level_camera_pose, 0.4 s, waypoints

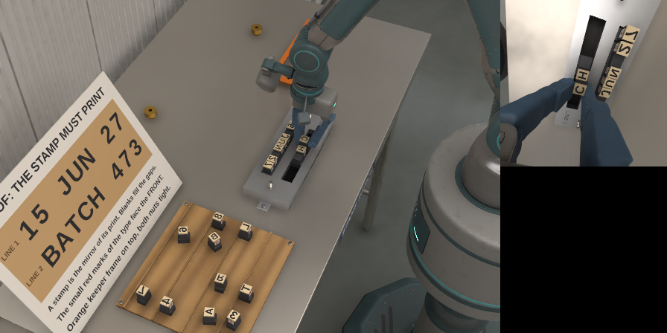R 115 1076 1019, -2 100 2, -90 -2 43, 17. Base. Camera 1129, 0 76 66, 100 0 0
R529769505498600502410498543017 B500500500

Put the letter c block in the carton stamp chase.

R529772504498600502410498543012
